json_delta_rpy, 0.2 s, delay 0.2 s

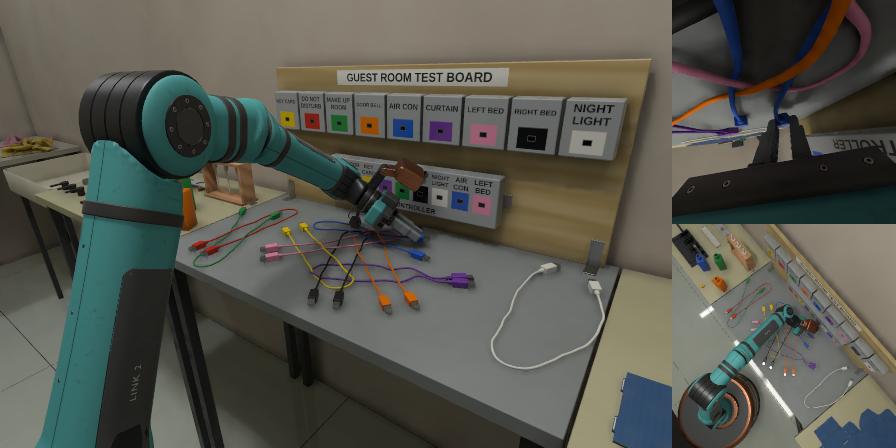R 821 272 32, 51 -65 -56, 79 62 0, 16. Camera 208 -393 446, 47 79 -39, 85 -53 -5

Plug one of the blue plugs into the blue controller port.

{"arm": {"position": {"x": -11.8, "y": -7.3, "z": 20.1}, "rotation": {"roll": 0.2, "pitch": 0.0, "yaw": 8.4}, "grip": 0.00}}
